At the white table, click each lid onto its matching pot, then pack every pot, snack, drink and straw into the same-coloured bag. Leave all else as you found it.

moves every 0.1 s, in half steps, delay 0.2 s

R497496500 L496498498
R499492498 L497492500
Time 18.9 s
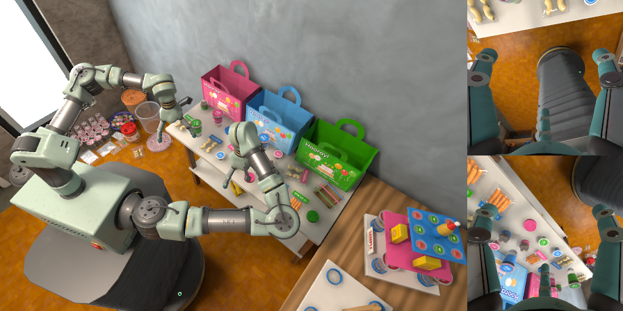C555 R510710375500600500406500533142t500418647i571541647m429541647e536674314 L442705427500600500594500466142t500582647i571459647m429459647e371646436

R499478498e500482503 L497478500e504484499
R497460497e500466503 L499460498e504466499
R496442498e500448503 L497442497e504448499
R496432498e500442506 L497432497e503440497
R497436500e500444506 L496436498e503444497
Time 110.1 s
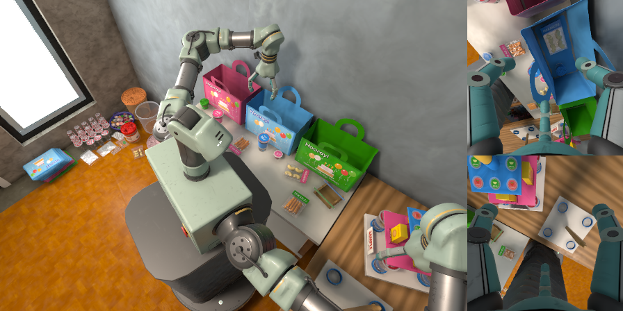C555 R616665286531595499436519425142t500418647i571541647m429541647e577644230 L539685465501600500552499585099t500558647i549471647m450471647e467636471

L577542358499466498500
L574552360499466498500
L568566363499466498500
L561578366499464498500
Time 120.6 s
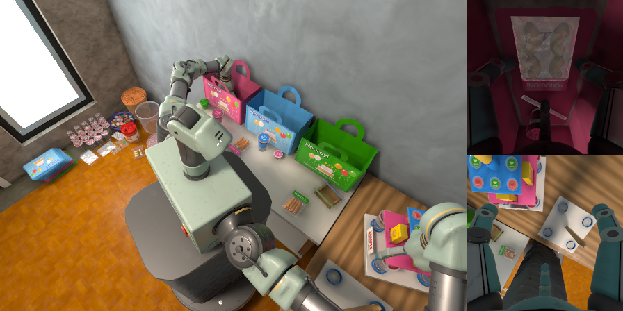C555 R616665286531595498436519425142t500418647i571541647m429541647e577644230 L493751524500600500523500597097t500557646i549471647m452472647e448670474

L497338497
L497334497t500495500i496503500m504502500
L496334501t500488500i490506500m510506500
L494336502500498500500i490506500m510506500e509422498
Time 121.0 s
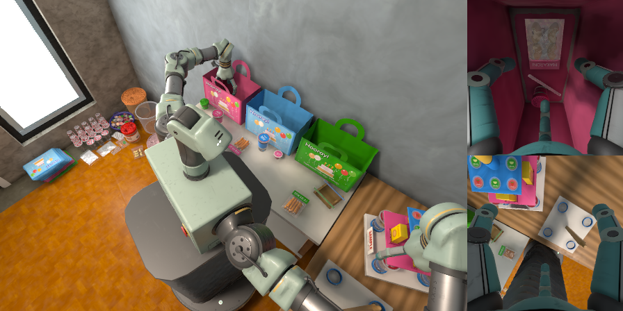C555 R616665286531595498436519425142t500418647i571541647m429541647e577644230 L493728524500600501523499597097t500556646i549471647m452472647e443660474

L502340499500496497500t500490500i490506500m510506500e512424495
L517348485502494496500t500489500i490506500m510506500
L544372453502492496500t500489500i489506500m511506500
L570402420505490496500t500488500i489506500m511506500
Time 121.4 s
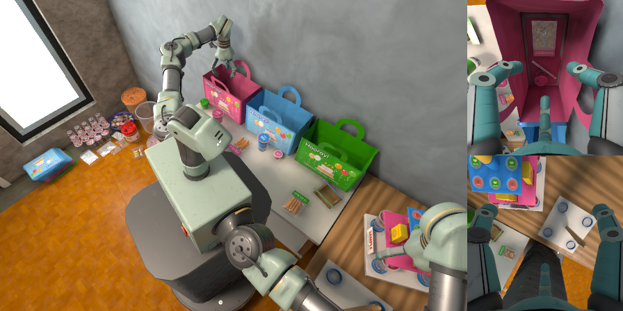C555 R616665286531595498436519425142t500418647i571541647m429541647e577644230 L493702525501600501522499598070t500543647i538478647m463479647e442648474

L589436392505490496500t500488500i489506500m511506500
L596460379503490495500t500488500i489506500m510506500
L596480370502490493500t500497499i495503498m505503498
L595492366502488493500t500494498i492505497m508505497
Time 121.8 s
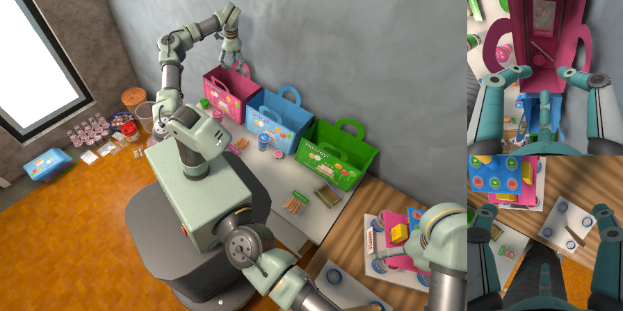C555 R616665286531595498436519425142t500418647i571541647m429541647e577644230 L504686512504600504516496599041t500528647i525485647m476486647e443640473

L594498364503488492500t500499500i498501500m502501500
L594502364503488492500t500495499i495503499m504502499
L594504364503490492500t500496499i496503499m504502499
L592508366502490493500t500501500i500500501m500500501
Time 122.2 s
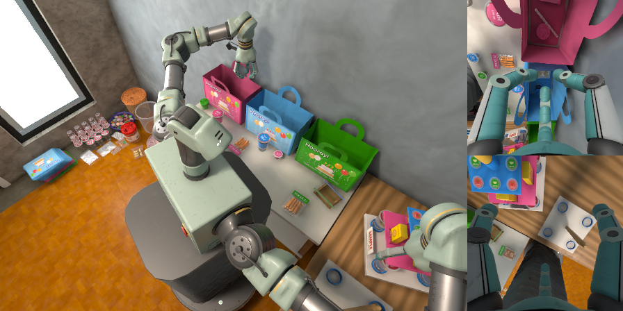C555 R616665286531595498436519425142t500418647i571541647m429541647e577644230 L520685490507600506510493599027t500522646i518489646m482490645e447640473

L594510367501490492500t500498500i497502499m503502499
L594512367501490492500t500501501i501499501m499499501
L595518369501492492500t500497499i496502498m504502498
L595524369502494493500t500502501i503498501m497498501
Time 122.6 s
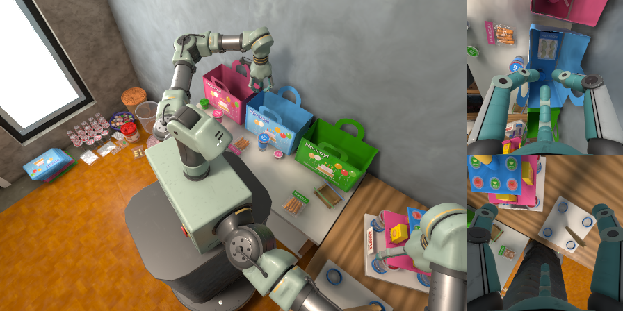C555 R616665286531595498436519425142t500418647i571541647m429541647e577644230 L536686468511599508504491600021t500520645i516491645m485491645e459641473

L593532370503494492500
L591538370503494492500i504498502m496498502
L586546371503496492500
L585552372503496492500
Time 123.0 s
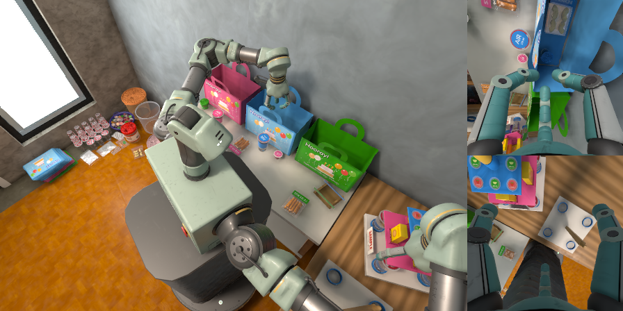C555 R616665286531595499436519425142t500418647i571541647m429541647e577644230 L551691446514598511500489599025t500521646i517490646m483490646e477642470

L579558372503494492500
L576562372502494490500
L572566373502492490500
L572570373502492490500
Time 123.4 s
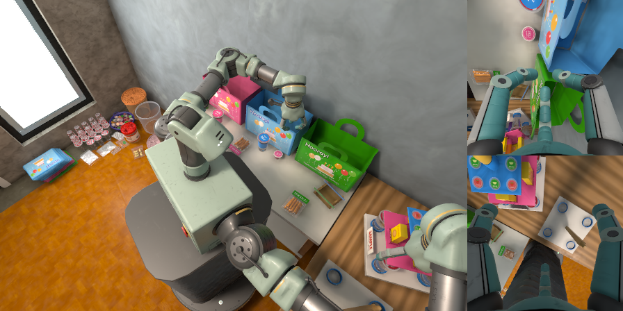C555 R617665286530595499436519425142t500418647i571541647m429541647e577644229 L567701422519597514496487599027t500521646i518489647m481489647e503649459

L573574377502492490500
L576576380502494490500
L582580388503494492500
L586584395503496492500e585550388
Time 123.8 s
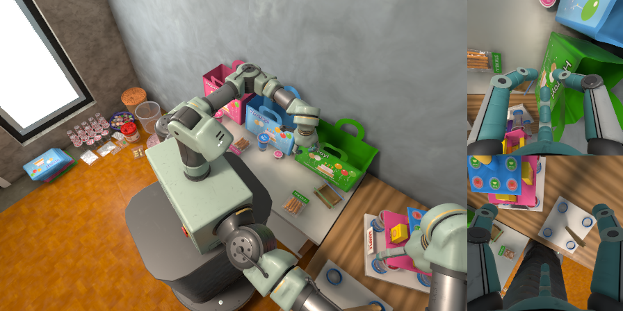C555 R617665286531595499436519425142t500418647i571541647m429541647e577644230 L578712404522596515491486599027t500521646i519489647m481489647e516655449

L594584404503498492500e575538386
L599582419505500490500
L598576435505502493500
L591566452505504493500
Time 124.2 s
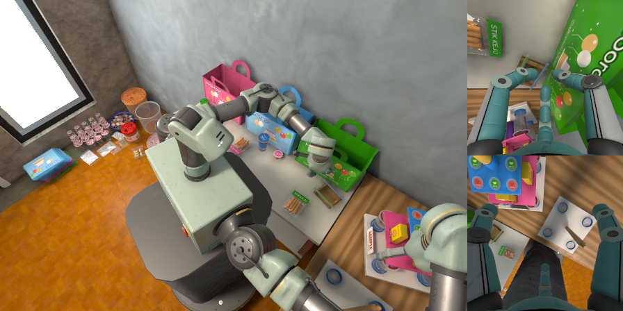C555 R617665286531595499436519425142t500418647i571541647m429541647e577643230 L593726386525595518488485598027t500521646i519489647m481489647e530664431

L574552467503504495500
L558538478503504495500
L533520489
hold
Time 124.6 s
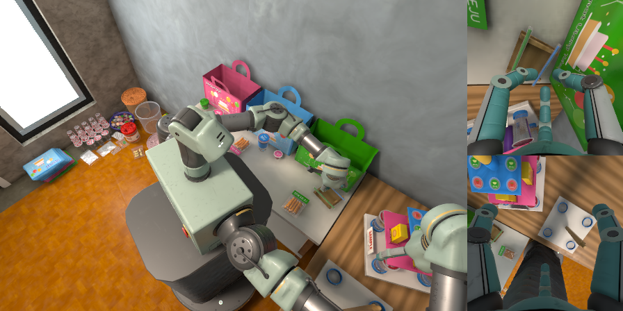C555 R617665286530595499436519425142t500418647i571541647m429541647e577643230 L609738377529594520489482598027t500521646i519489647m481489647e539672411

hold
hold
hold
hold
hold
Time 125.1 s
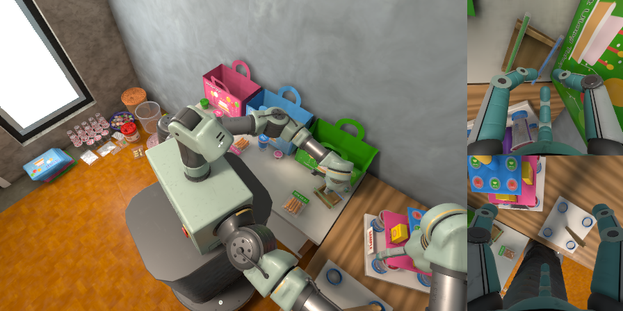C555 R616665286531595499436519425142t500418647i571541647m429541647e577643230 L611739376530593520490482598027t500521646i519489647m481489647e539673408

L497496503
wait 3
L505520506
L512544511e503520476
L516562515
L516562515
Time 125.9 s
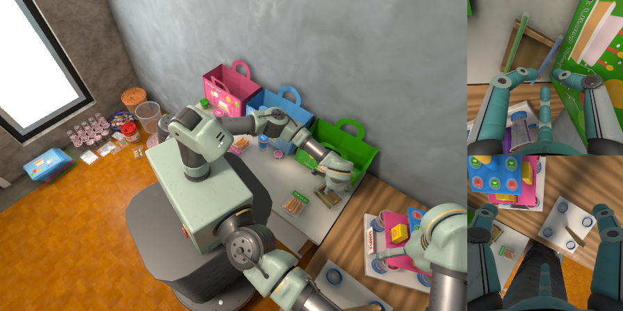C555 R616665286531595499436519425142t500418647i571541647m429541647e577643230 L612741377530593520490482598027t500521646i519489647m481489647e539673409

L513550512
L508538509
hold
L500508503t500496500i496502500m504502500
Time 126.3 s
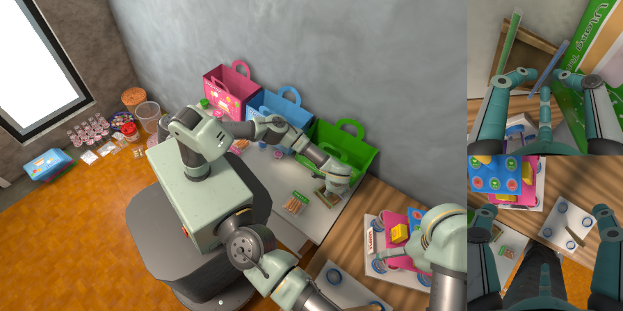C555 R617665286530595499436519425142t500418647i571541647m429541647e577643230 L615751379530593520490482598027t500521646i519489647m481489647e539679404

L498502501
Lt500496500i496502500m504502500
Lt500496500i496502500m504503500
L498498501t500496500i496502500m504503500
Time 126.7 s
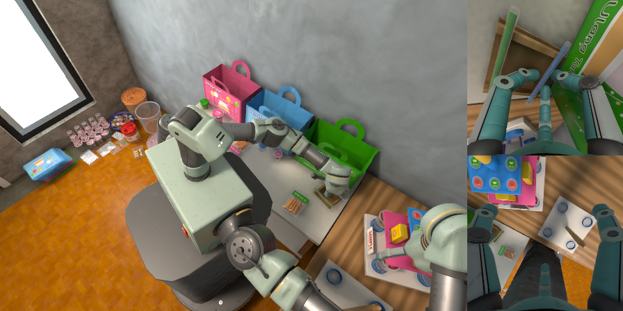C555 R616665286531595499436519425142t500418647i571541647m429541647e577643230 L616753380530593520490482598020t500518646i515491646m484491647e539681403

Lt500496500i496502500m505503500
Lt500496500i500501500m505502500
Lt500501500m506502500
Li501500500m506503499
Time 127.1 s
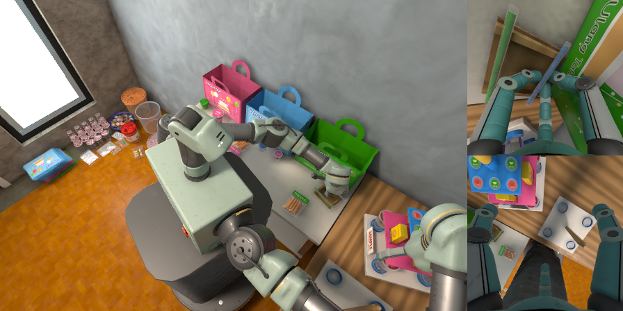C555 R616665286530595499436519425142t500418647i571541647m429541647e577643230 L616753380530593520490482598012t500514647i512493647m488494647e539681403

Lm507503499
Lt500497499i496501498m505502497
Lt500494498i493503497m506503496
hold
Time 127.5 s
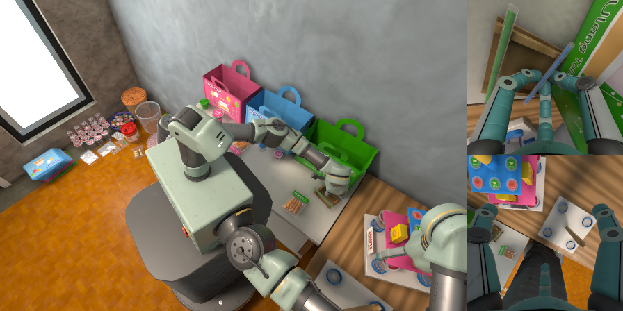C555 R616665286530595499436519425142t500418647i571541647m429541647e577643230 L616753380530593520490482598010t500515647i513493647m492496648e539681403

hold
L485464495t500498499
L468430494500498500500t500498501i499501501m501500501
L440398507497498503500i499501502
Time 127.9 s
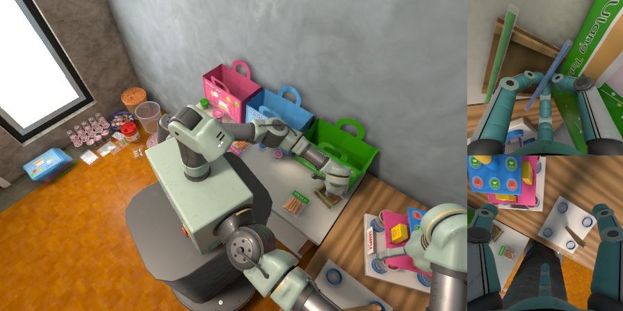C555 R616665286530595499436519425142t500418647i571541647m429541647e577643230 L616753380530593520490482598001t500511645i509495645m495498645e539681403

L416388529497498505500t500497501i498501501
L399388557494500508500t500495500i496502500m502501500
L392396577492500509500t500495500i495503500
L389404592494500511500t500497498i495502497m505503497
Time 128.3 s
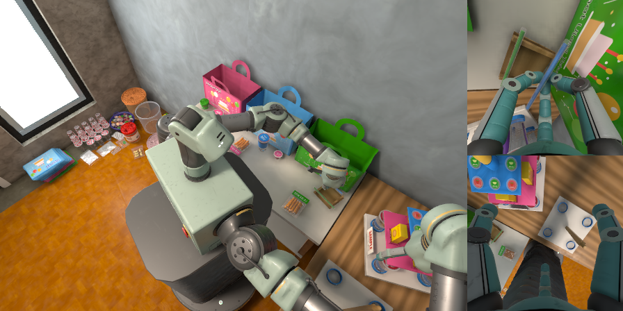C555 R617665286530595499436519425142t500418647i571541647m429541647e577643230 L606738381528594520489483598001t500509647i509495647m494497647e538672413

L390410599492500512500t500494496i492504495m508505495
L395412605492500512500i492504495
L404414611492500512500t500494497i492504496
L417416624492498512500
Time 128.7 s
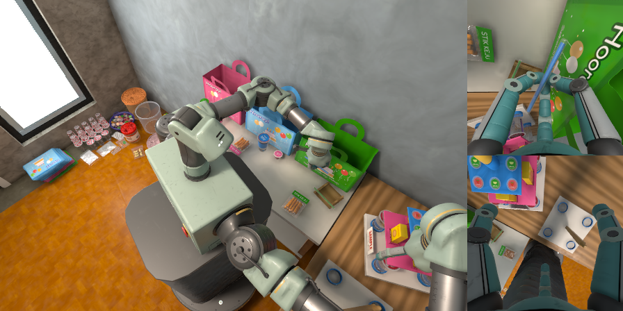C555 R616665286530595499436519425142t500418647i571541647m429541647e577643230 L589723396523596516490486599000t500508647i507496647m495497647e528659435

L432418634491494511500
L447422643489490512500
L455428646489486512500
L454432647489482509500
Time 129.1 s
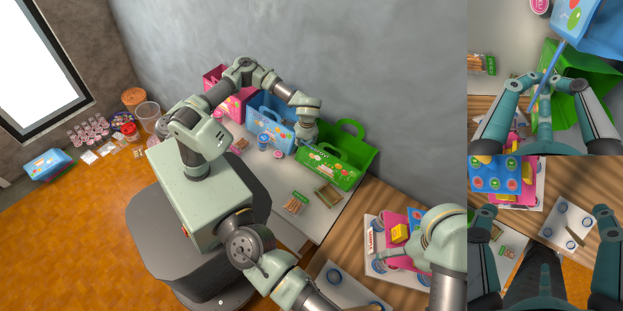C555 R616665286530595499436519425142t500418647i571541647m429541647e577643230 L576709417517598512489490599000t500508647i507497647m495497647e513650452

L447434648489478509500
L437438646489474509500
L430440644489472509500
L426446643491470511500
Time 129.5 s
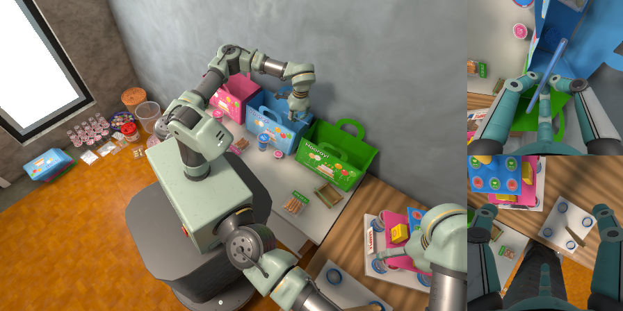C555 R617665286530595499436519425142t500418647i571541647m429541647e577644229 L569698441510599507479496598000t500508647i507497647m495497647e498643461

L424452638492470509500
L428472627492472509500
L436496609494476508500
L455524576495484507500
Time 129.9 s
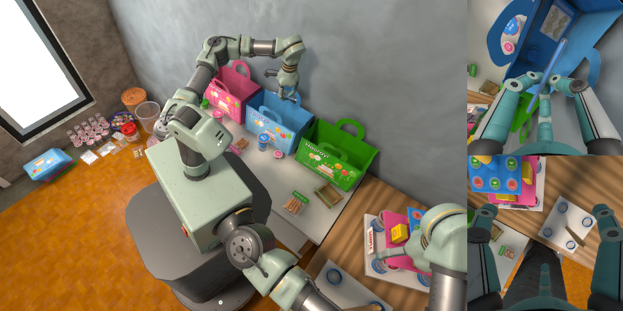C555 R616665286531595499436519425142t500418647i571541647m429541647e577644229 L558690465504600502463499593000t500508647i507497647m495497647e486638466

L473540542498490504500
L486536518
hold
hold
